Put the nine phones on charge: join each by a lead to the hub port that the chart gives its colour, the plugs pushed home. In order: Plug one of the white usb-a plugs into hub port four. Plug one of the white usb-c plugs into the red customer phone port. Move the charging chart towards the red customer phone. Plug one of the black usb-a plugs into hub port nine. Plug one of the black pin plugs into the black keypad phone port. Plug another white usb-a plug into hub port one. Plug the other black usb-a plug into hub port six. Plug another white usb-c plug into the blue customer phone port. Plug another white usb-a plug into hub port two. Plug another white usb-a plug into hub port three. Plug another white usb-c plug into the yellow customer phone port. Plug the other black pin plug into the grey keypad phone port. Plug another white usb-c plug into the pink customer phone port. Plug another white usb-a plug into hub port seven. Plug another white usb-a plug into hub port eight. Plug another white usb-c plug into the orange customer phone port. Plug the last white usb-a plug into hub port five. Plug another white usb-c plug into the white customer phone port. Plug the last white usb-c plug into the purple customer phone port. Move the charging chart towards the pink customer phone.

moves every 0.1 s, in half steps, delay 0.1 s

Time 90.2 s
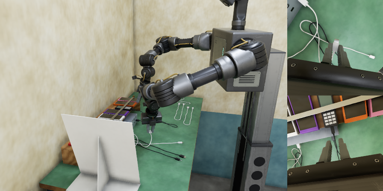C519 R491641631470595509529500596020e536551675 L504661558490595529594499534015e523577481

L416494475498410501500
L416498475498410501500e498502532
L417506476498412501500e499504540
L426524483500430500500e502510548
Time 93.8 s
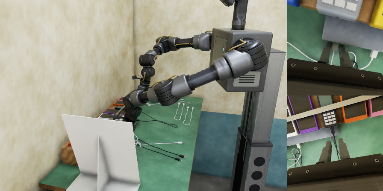C519 R491641631470595509529500596020e536551675 L469674553470595509528500596024e526583503

hold
R508504486500488500510 L502484499
R520508460500470500500e495498492 L510454496
R535512428500448500500 L518424487e478462445
R546516400500430500500 L522406472
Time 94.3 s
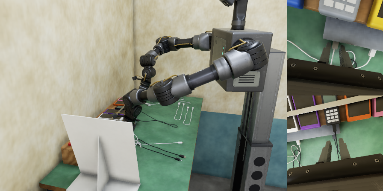C519 R493643626469595504515500599030e535551674 L470668553470595509528500596024e523579497

R557520387500420500500 L527398453
R559522383500416500500 L532394438
R561522382499414498500 L532394426500500500500e485434408
R562522384499414498500 L532396423e484404411
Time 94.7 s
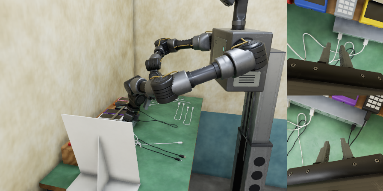C519 R505647603471595487459500591030e532557667 L476648543470595509528500596024e520569479

R562520384500414500500 L534396422e487376419
R563520385500414500500 L535400424e497374427
R564520387500414500500 L530412432e506384437
R566522386500412500500 L524430445e510412449
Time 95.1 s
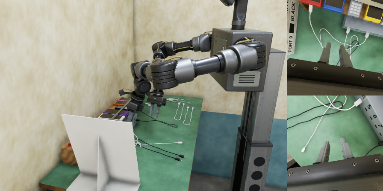C519 R518651580484595474414500551030e527561653 L483627528469595509528500596024e520545463

R564522387500412500500 L516456464e509450469
R563522390499414498500 L508482483e505484485
R563520390499414498500 L501494497499500498500
R564522392500414500500e489502370
